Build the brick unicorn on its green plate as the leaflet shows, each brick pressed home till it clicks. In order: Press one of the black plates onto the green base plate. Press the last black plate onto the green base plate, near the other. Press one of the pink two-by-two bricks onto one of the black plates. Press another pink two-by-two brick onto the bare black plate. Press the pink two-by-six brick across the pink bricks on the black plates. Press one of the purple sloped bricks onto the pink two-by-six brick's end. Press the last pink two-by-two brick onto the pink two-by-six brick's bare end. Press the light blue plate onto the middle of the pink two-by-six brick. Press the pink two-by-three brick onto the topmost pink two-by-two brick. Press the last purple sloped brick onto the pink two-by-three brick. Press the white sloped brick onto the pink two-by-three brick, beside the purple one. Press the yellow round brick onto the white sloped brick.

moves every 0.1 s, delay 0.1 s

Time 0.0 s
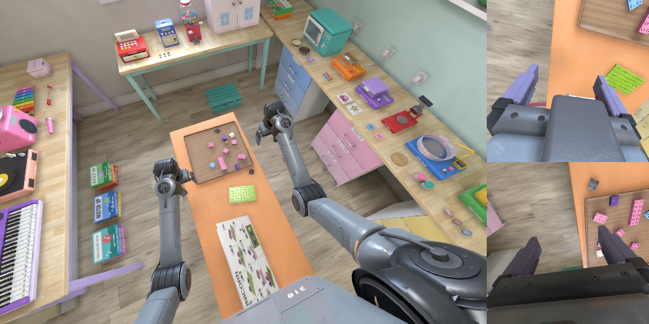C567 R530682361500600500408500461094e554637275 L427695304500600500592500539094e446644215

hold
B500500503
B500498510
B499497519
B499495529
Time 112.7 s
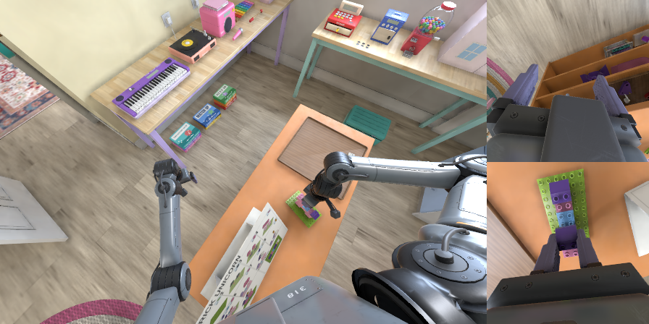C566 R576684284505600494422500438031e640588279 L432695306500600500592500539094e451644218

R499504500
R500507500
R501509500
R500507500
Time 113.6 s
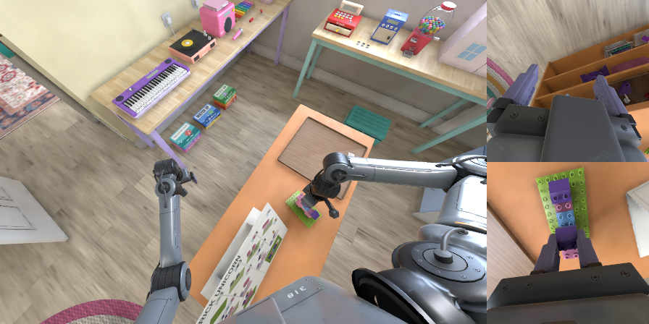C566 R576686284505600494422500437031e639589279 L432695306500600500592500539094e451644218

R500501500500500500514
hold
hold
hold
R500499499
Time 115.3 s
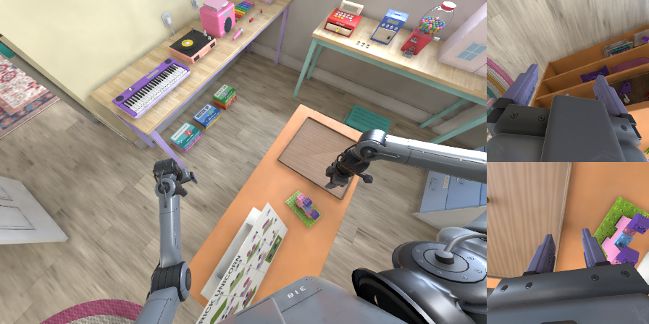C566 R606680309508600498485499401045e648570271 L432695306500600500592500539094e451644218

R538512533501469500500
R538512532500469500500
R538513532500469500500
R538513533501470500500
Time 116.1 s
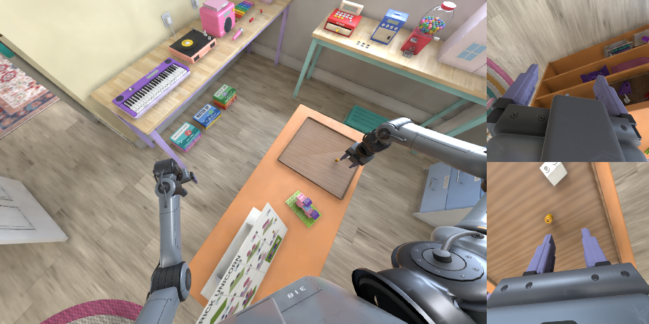C566 R640691338505600504570500429045e644578275 L432695306500600500592500539094e451644218

R534512529501473500500
R529511525500478499500
R522509519500485499500
R514507512500491500500
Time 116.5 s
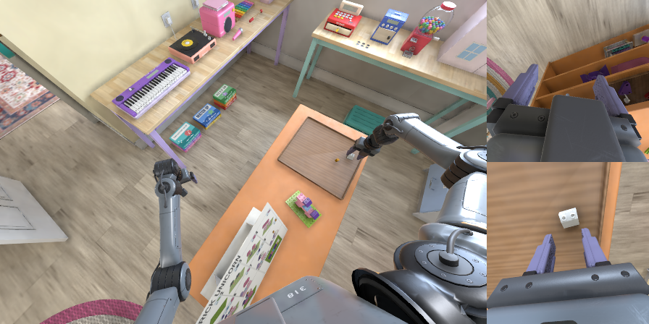C566 R653696349503600506590500456045e637588283 L432695306500600500592500539094e451644218

R507504506500495499500
R502502502
hold
hold
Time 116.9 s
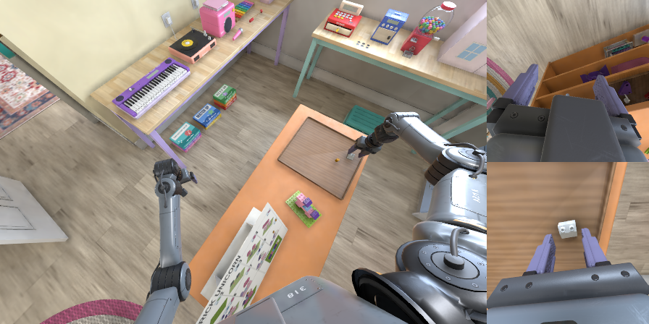C566 R655697350503600506592500460045e634590285 L432695306500600500592500539094e451644218

R500508500
R500515500
R499519500
R500518500
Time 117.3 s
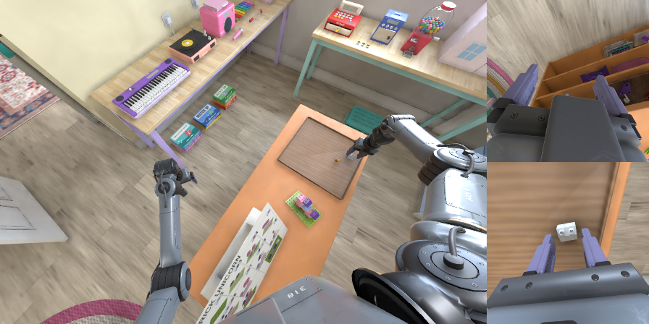C566 R655703350503600506592500460045e631594287 L432695306500600500592500539094e451644218

R500513501
R500508500
hold
hold
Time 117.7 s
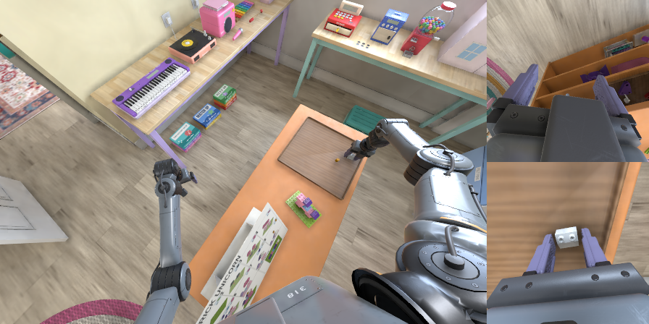C566 R655707350503600506592500460045e628597288 L432695306500600500592500539094e451644218

hold
R501500500500500500460
R500500500500500500460
R500500500500500500460
hold
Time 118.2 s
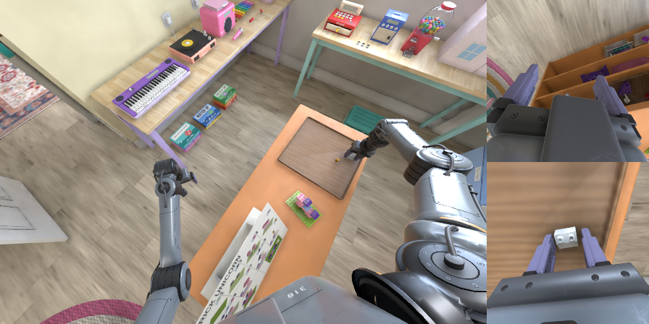C566 R655707350503600506592500460045e628597288 L432695306500600500592500539094e451644218

R500500500500500500460
hold
R499495499500501500500
R497486497500503500500
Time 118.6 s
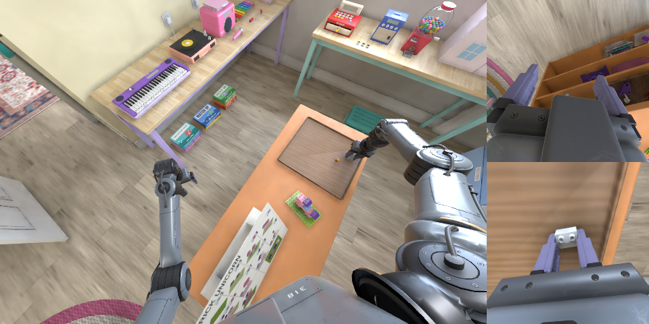C566 R655706350503600506591500459031e629596288 L432695306500600500592500539094e451644218

R490480491500507501500
R478476484500513501500
R468477478500519500500
R462480473500526500500
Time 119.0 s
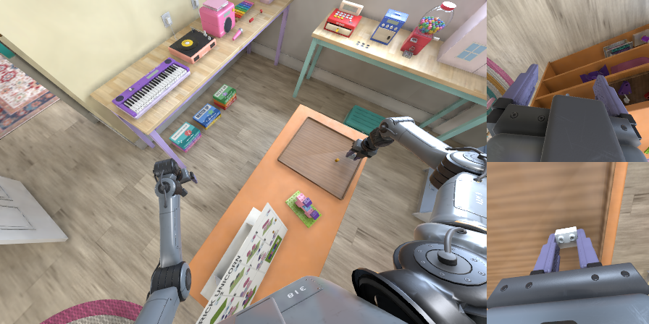C566 R648697345504600506584500446031e641585278 L432695306500600500592500539094e451644218

R458484471500531501500
R457487469500532501500
R456489469499533501500
R456490469499533501500
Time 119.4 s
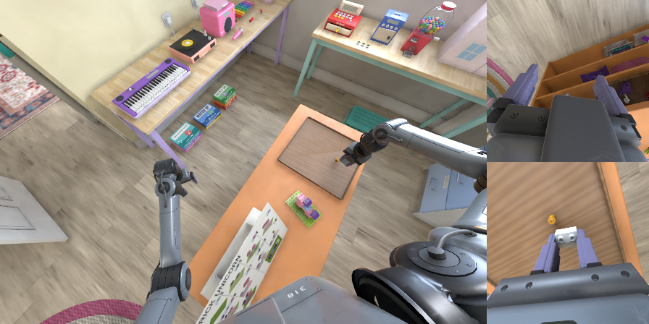C566 R630690332507600504551500414031e646576273 L432695306500600500592500539094e451644218

R457489469500533501500
R457489469500534500500
R458489470499534500500
R457490470499533501500
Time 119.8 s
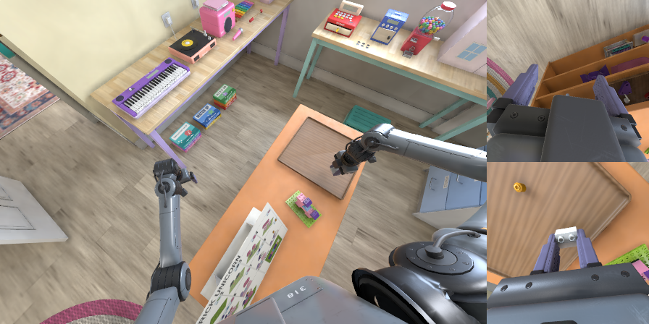C566 R611685318508600501503501400031e646574273 L432695306500600500592500539094e451644218

R457489469500533501500
R457489469500533500500
R457490470499533500500e491515511
R457491470499532500500e489518513
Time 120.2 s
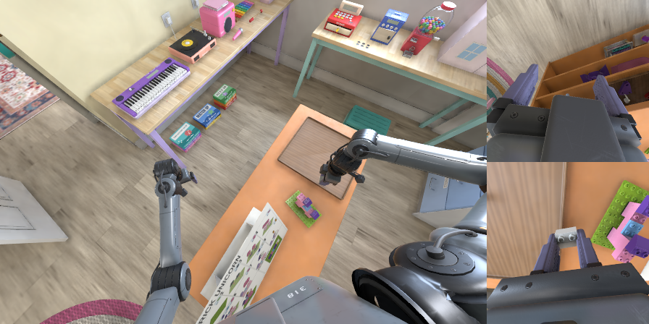C566 R592680305506600498454501411031e644579276 L432695306500600500592500539094e451644218

R460492472500528500500e488521512
R464495473499522500500e487522512
R470500479499514501500e485517513
R479507486500507500500e488512512
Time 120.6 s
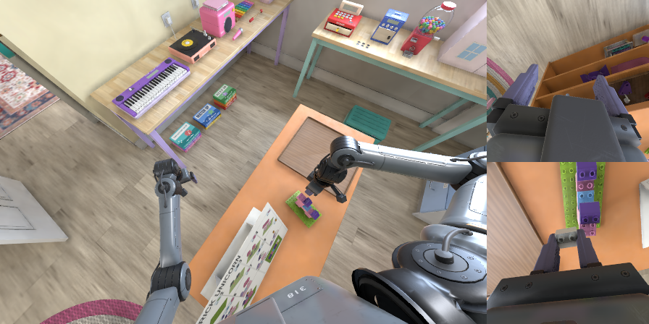C566 R575677293505600495425500434031e638587281 L432695306500600500592500539094e451644218

R489512492500503500500e491507508
R496515496e495504504
R500512500
R500506501
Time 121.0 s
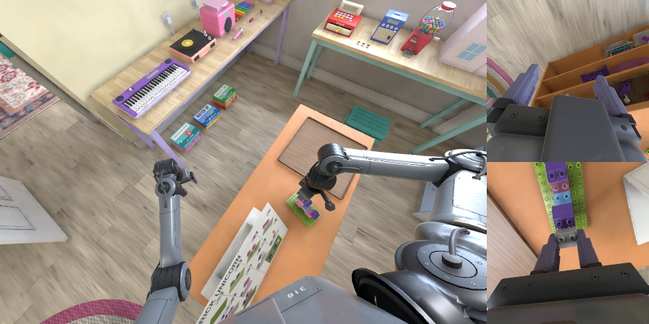C566 R571683290505600494422500437031e636590284 L432695306500600500592500539094e451644218

R500501500
hold
hold
R501501499
R501501498
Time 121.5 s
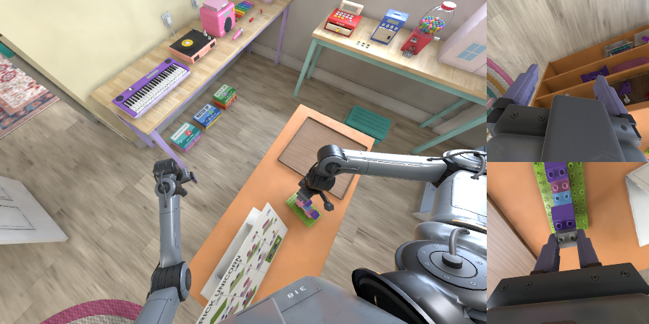C566 R571683290504600495422500437031e636590283 L432695306500600500592500539094e451644218

R501501498
R501502499
R501503500
R500503500
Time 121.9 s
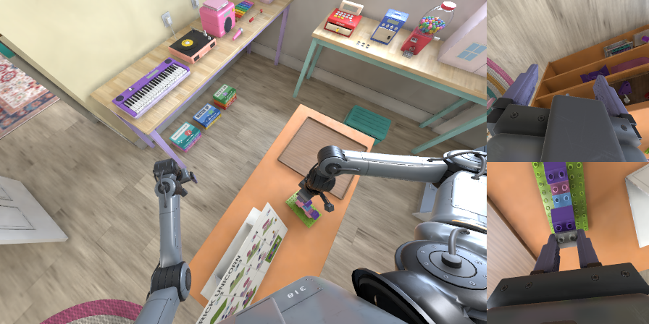C566 R571684289504600494422500437031e636590283 L432695306500600500592500539094e451644218

R500506500
R500508500
R500508500
hold
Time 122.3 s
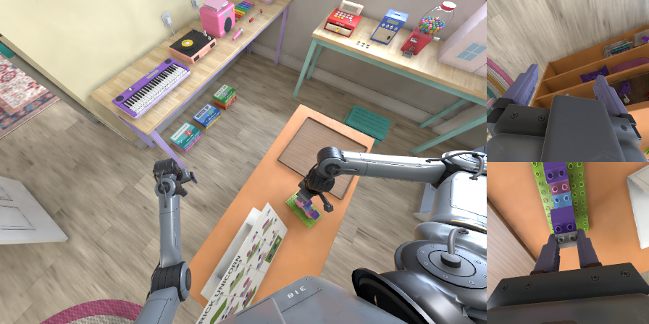C566 R571685289504600494422500437031e636591283 L432695306500600500592500539094e451644218

R500504500
R500502500
R500501500
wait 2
R500501500500500500510
hold
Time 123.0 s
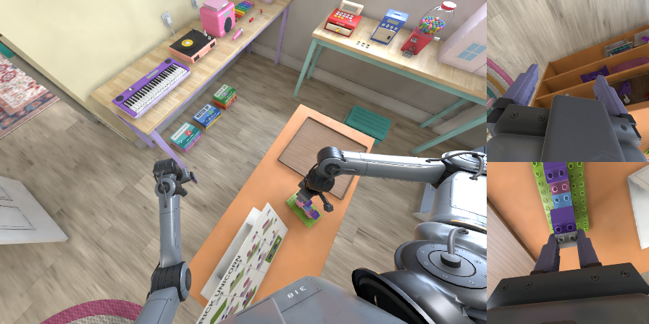C566 R571685289504600494422500437031e636590283 L432695306500600500592500539094e451644218

hold
hold
hold
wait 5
R500495500
